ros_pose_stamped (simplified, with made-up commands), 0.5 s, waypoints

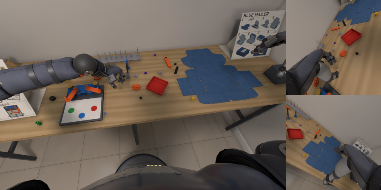R 379 -478 1129, 0 0 -100, 100 0 0, 96, tips 15 -12 123, 21 106 124, 4 106 125, -13 107 122, -28 104 102. L 523 66 927, 0 1 -100, -76 64 1, 30, tips 15 -24 124, 24 -69 125, 6 -69 126, -10 -40 66, -22 -39 59. Base. Camera 120 -10 1395, 55 -8 -83, -14 -99 0
right_pose: {position: {x: 0.3788, y: -0.4785, z: 1.1286}, orientation: {x: -0.707, y: -0.707, z: 0.000, w: 0.000}}
right_gripper: {position: 0.0960}
right_thumb: {thumb_x: 0.0149, thumb_y: -0.0121, thumb_z: 0.1231}
right_index: {index_x: 0.0211, index_y: 0.1057, index_z: 0.1242}
right_middle: {middle_x: 0.0039, middle_y: 0.1063, middle_z: 0.1253}
right_ring: {ring_x: -0.0125, ring_y: 0.1067, ring_z: 0.1216}
right_little: {little_x: -0.0282, little_y: 0.1044, little_z: 0.1022}
left_pose: {position: {x: 0.5234, y: 0.0661, z: 0.9272}, orientation: {x: 0.421, y: -0.907, z: -0.004, w: 0.001}}
left_gripper: {position: 0.0297}
left_thumb: {thumb_x: 0.0151, thumb_y: -0.0243, thumb_z: 0.1243}
left_index: {index_x: 0.0240, index_y: -0.0692, index_z: 0.1251}
left_middle: {middle_x: 0.0061, middle_y: -0.0688, middle_z: 0.1256}
left_ring: {ring_x: -0.0098, ring_y: -0.0399, ring_z: 0.0657}
left_little: {little_x: -0.0216, little_y: -0.0390, little_z: 0.0594}
base: {forward: 0.0000, left: 0.0000, turn_left: 0.000}

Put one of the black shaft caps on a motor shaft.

right_pose: {position: {x: 0.3788, y: -0.4786, z: 1.1285}, orientation: {x: -0.707, y: -0.707, z: 0.000, w: 0.001}}
right_thumb: {thumb_x: 0.0149, thumb_y: -0.0120, thumb_z: 0.1231}
left_pose: {position: {x: 0.4943, y: -0.0497, z: 0.8589}, orientation: {x: 0.326, y: -0.945, z: 0.000, w: 0.003}}
left_gripper: {position: 0.0299}
left_thumb: {thumb_x: 0.0153, thumb_y: -0.0244, thumb_z: 0.1245}
left_index: {index_x: 0.0240, index_y: -0.0693, index_z: 0.1251}
left_middle: {middle_x: 0.0061, middle_y: -0.0689, middle_z: 0.1256}
left_ring: {ring_x: -0.0098, ring_y: -0.0398, ring_z: 0.0657}
left_little: {little_x: -0.0214, little_y: -0.0391, little_z: 0.0591}
